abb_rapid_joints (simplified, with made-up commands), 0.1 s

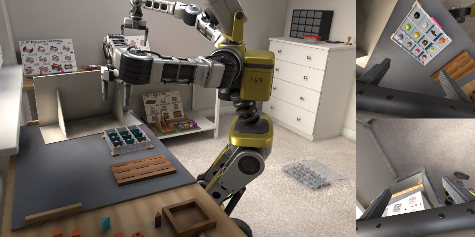R joints 125 29 -125 45 -59 92 74, 586 -317 333, 15 0 -99, -88 -45 -13, 110. L joints 102 49 -91 106 96 -98 -55, 434 221 197, 4 8 -100, -93 36 0, 104. Torso joints 376. Base. Camera -73 1189 551, 24 -90 -37, -96 -27 1
T_ROB_R: MoveAbsJ [125.2,28.7,-124.5,45.3,-59.2,92.5,73.6], v10, fine, tool0;
T_ROB_R: g_MoveTo 110.0;
T_ROB_L: MoveAbsJ [102.3,49.2,-91.4,106.1,95.8,-98.2,-54.5], v10, fine, tool0;
T_ROB_L: g_MoveTo 104.3;
Set_torso [375.7];
Set_base [0.0,0.0,0.0];

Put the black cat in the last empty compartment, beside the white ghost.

T_ROB_R: MoveAbsJ [125.2,28.9,-124.6,45.9,-59.3,92.2,73.8], v30, fine, tool0;
T_ROB_L: MoveAbsJ [106.1,52.8,-90.7,100.6,100.7,-100.8,-54.3], v300, fine, tool0;
Set_torso [377.7];
